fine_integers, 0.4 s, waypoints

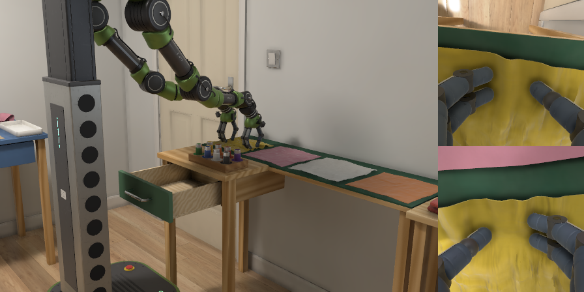R 722 -82 797, -1 0 -100, -100 4 1, 37, tips 0 -29 145, 12 25 146, -12 26 147. L 725 100 798, 0 0 -100, 100 1 0, 37, tips 0 28 146, 12 -27 147, -12 -25 147. Base. Camera -805 -1674 1337, 62 75 -24, 77 -64 0
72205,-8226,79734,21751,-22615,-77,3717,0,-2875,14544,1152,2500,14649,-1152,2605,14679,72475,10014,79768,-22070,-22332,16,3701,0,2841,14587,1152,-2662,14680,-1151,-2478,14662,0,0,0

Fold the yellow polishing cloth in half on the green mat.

72008,-8243,79458,21722,-22581,-127,3143,0,-2975,14544,1151,1778,14651,-1151,1835,14689,72323,9998,79244,-22056,-22264,103,1845,0,2741,14587,1152,-1876,14689,-1151,-1727,14664,53,1,1
